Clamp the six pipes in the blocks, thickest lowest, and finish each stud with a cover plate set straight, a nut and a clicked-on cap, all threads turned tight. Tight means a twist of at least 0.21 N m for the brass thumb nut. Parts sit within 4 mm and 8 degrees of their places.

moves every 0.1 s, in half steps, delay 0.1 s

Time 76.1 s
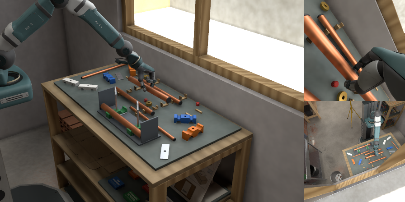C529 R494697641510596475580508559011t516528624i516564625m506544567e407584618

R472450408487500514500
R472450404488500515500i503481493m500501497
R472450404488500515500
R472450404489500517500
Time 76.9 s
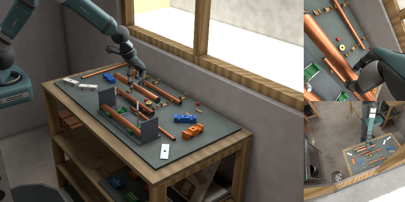C529 R481677603489591460576534556011t516528624i516563625m506545563e394570603

R484472443497500511500
R490484469
R497494486499500503500
hold
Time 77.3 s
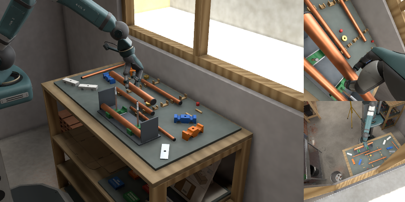C529 R478672593483589458574540555011t516528624i516563625m506545563e391568599

hold
R500498500
hold
R500508500
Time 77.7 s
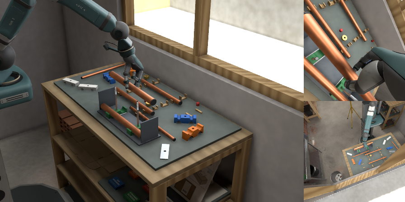C529 R478672593483589458574540555011t516528624i516563625m506545563e391568598

R500528500
R500544500499502498500
R500552500501502497500
R500558500
